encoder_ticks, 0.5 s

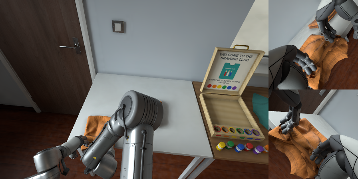R joints 114 25 -129 125 -154 60 -41, 528 -52 36, 18 1 -98, 94 30 18, 54, tips 13 16 134, 24 86 136, 6 86 135, -11 86 132. L joints 21 30 -48 135 4 -89 41, 514 91 38, 18 1 -98, -91 39 -16, 54, tips 13 -15 133, 25 -85 135, 7 -86 135, -11 -86 131. Torso joints 634. Base. Camera 196 -218 863, 72 7 -70, 13 -99 4
3348,2328,580,3465,296,2729,1585,54,13,16,134,24,86,136,6,86,135,-11,86,132,2291,2384,1506,3581,2096,1041,2510,54,13,-15,133,25,-85,135,7,-86,135,-11,-86,131,634,0,0,2048

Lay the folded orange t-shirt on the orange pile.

3374,2414,632,3473,391,2662,1466,54,13,15,134,25,86,135,6,86,135,-11,86,132,2344,2373,1547,3618,2189,942,2522,54,13,-15,133,25,-86,135,7,-86,135,-11,-86,131,633,0,0,2048
